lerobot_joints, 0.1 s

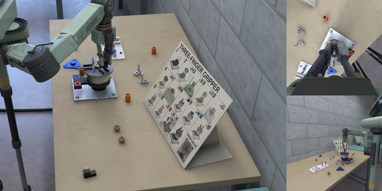R joints 61 107 -65 123 -62 100 -66, 580 34 169, 1 0 -100, -71 -70 0, 17. Torso joints 618. Base. Camera 825 -1555 1139, -4 81 -58, 100 7 3
{"j1.pos": 60.7, "j2.pos": 106.7, "j3.pos": -65.3, "j4.pos": 122.9, "j5.pos": -62.5, "j6.pos": 100.2, "j7.pos": -66.4, "grip.pos": 15, "t1.pos": 617.6, "forward.pos": 0.0, "left.pos": 0.0, "turn_left.pos": 0.0}

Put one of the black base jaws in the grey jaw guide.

{"j1.pos": 60.5, "j2.pos": 106.5, "j3.pos": -66.0, "j4.pos": 123.1, "j5.pos": -62.9, "j6.pos": 99.9, "j7.pos": -65.9, "grip.pos": 8, "t1.pos": 617.6, "forward.pos": 0.0, "left.pos": -0.1, "turn_left.pos": 0.0}
